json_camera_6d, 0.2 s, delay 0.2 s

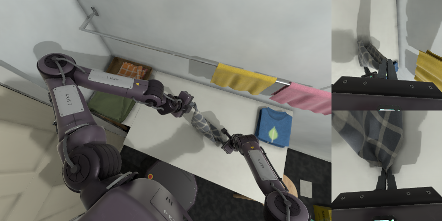R 370 210 927, 1 24 97, 71 -68 16, 3. L 124 -30 726, 58 -4 81, 47 -80 -37, 2. Base. Camera 988, -9 -32 -94
{"right": {"position": [0.370, 0.210, 0.927], "rotation": [-0.699, -0.692, 0.178, 0.715, -0.680, 0.163], "gripper": 0.003}, "left": {"position": [0.124, -0.030, 0.726], "rotation": [-0.668, -0.597, 0.445, 0.467, -0.801, -0.374], "gripper": 0.002}, "base": [0.000, 0.000, 0.000]}

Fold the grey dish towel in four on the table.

{"right": {"position": [0.366, 0.200, 0.890], "rotation": [-0.721, -0.676, 0.150, 0.692, -0.711, 0.123], "gripper": 0.001}, "left": {"position": [0.106, -0.035, 0.730], "rotation": [-0.686, -0.571, 0.451, 0.451, -0.820, -0.351], "gripper": 0.000}, "base": [0.000, 0.000, 0.000]}
